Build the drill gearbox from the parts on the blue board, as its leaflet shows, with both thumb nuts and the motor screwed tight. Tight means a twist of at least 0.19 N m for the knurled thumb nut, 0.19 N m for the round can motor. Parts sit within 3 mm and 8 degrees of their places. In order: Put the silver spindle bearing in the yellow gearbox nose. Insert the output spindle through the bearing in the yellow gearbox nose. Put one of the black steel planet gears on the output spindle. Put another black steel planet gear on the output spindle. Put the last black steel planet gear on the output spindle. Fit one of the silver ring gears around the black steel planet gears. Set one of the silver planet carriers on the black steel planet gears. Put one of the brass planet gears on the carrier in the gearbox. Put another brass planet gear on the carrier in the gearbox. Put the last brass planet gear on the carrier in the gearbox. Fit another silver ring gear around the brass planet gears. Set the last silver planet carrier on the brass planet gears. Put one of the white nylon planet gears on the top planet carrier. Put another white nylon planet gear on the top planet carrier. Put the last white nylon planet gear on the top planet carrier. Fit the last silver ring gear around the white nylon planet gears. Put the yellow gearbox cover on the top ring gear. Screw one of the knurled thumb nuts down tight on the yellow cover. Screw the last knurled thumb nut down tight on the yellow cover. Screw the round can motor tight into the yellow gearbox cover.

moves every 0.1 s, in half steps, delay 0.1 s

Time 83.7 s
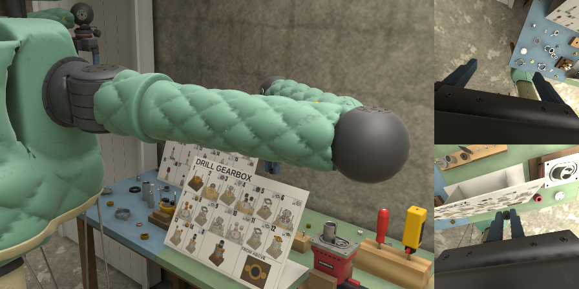C518 R538610537501600500574500433014e560549412 L372570695500600500581500441110e256541652

R417488580e553484631
R416490578
R415492577
R412496574
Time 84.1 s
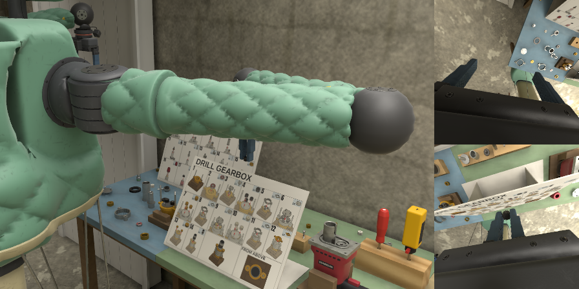C518 R522608554501600500574500433014e571546438 L372570695500600500581500441110e256541652

R409500573e527490654
R409504571e519488652
R410506568
R409512566
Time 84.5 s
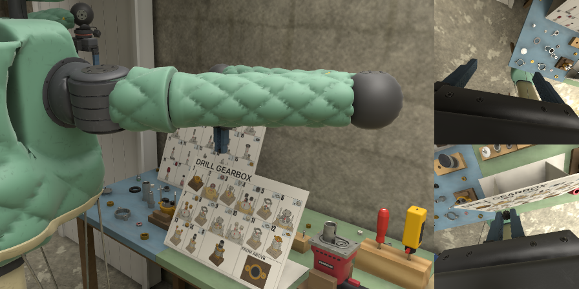C518 R503608570501600500574499433014e577543468 L372570695500600500581500441110e256542652

R410520564
R409528562
R412538555e478522639
R413550553e474526635
